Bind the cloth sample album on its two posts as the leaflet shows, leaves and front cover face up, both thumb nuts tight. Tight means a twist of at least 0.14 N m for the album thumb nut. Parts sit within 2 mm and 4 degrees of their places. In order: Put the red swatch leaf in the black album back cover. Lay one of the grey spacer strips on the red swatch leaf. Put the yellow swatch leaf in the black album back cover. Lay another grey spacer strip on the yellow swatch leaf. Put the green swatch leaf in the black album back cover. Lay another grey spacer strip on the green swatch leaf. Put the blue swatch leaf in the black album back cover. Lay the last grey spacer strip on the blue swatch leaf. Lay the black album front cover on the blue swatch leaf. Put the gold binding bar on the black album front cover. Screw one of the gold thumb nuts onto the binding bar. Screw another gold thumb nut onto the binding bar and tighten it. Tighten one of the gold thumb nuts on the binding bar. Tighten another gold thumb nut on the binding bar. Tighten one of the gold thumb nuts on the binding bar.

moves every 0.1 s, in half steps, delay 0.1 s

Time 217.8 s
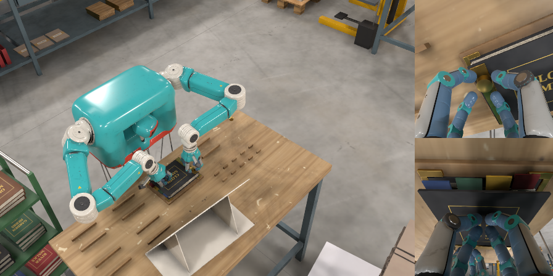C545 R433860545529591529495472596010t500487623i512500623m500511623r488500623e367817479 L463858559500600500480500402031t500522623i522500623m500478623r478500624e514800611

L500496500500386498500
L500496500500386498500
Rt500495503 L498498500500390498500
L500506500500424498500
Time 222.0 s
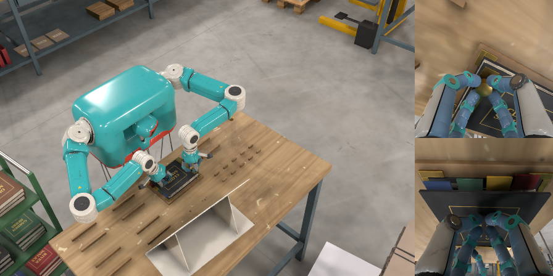C545 R433860545529591529495472596009t500489623i512500623m500511623r488500623e367817479 L463860559500600500536500407016t500514622i514500622m500484622r485500623e514801611

L498496500500618502500i486500493m499516492
L498496500500618502500m499516492
L498496500500618500500t500489494i484500491m499518490r520500488e500488498
L498494500498610500500t500487493i481500489m499521488r523500486
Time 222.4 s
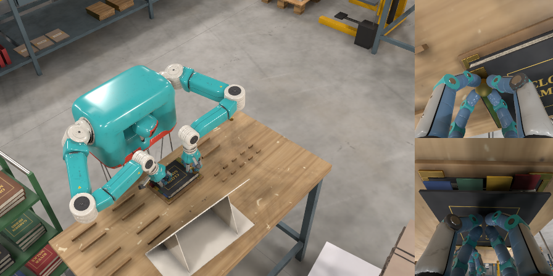C545 R433860545529591529495472596009t500489623i512500623m500511623r488500623e367817479 L463860559500600500452500412016t500514622i515500622m500484622r485500622e514800611

L498494500500572502500t500486492i479500488m499523486r525500484
L500496502500532502500t500491495i486500493m499516491r518500490
Lm499515492r517500490
Li487500493m499515492
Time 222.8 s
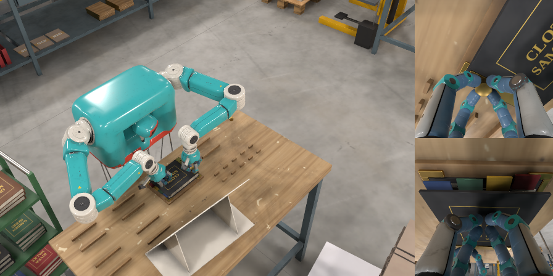C545 R433860545529591529495472596009t500489623i512500623m500511623r488500623e367817479 L463860559500600500413500451016t500514622i515500622m500484622r485500622e514799610

Lm499515492
Ri506500502
L498494500500506500500
L498494500500542500500
